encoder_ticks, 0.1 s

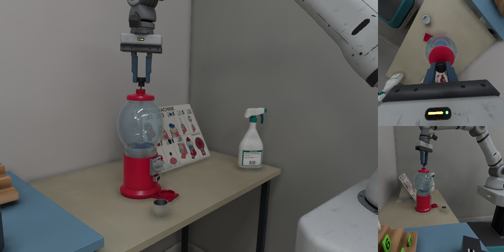R joints -10 39 64 0 77 -130, 701 119 339, 1 1 -100, 64 77 1, 24. Torso joints 377. Camera -30 579 372, 73 -65 -19, -66 -75 3
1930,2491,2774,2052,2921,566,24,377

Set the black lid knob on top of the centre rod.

1929,2494,2783,2050,2908,755,16,377
